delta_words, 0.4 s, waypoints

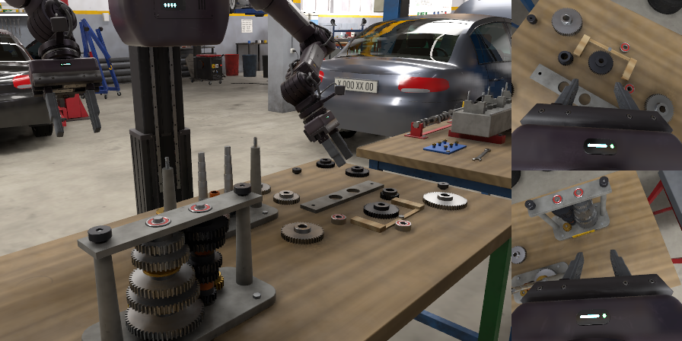R -306 156 794, 30 82 -48, -85 0 -53, 50. L 216 311 1140, 55 80 -24, -40 -1 -92, 68. Base. Camera 439, 0 29 96, 100 1 0

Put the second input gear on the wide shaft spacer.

R right 0 L right 137 down 53 away 58 tipaway 1 ccw 5 tipleft 2 B500500500
